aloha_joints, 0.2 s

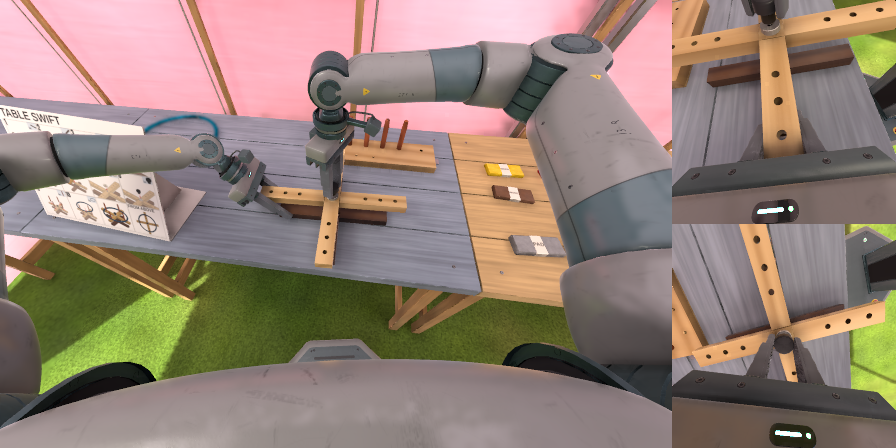R joints 94 18 -94 105 -87 87 -152, 544 -9 127, 0 0 -100, -86 52 0, 34. L joints 87 47 -110 102 -59 42 -64, 562 122 22, -9 -64 -76, -99 14 0, 40. Torso joints 664. Base. Camera 127 -2 577, 56 -2 -83, -4 -100 0
[1.513, 0.815, -1.924, 1.784, -1.036, 0.738, -1.109, 0.31, 1.639, 0.321, -1.636, 1.834, -1.522, 1.512, -2.659, 0.27, 0.664, 0.000, 0.000, 0.000]

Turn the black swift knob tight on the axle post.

[1.511, 0.815, -1.924, 1.783, -1.036, 0.735, -1.108, 0.00, 1.648, 0.320, -1.649, 1.832, -1.515, 1.500, -2.095, 0.00, 0.665, 0.000, 0.000, 0.000]
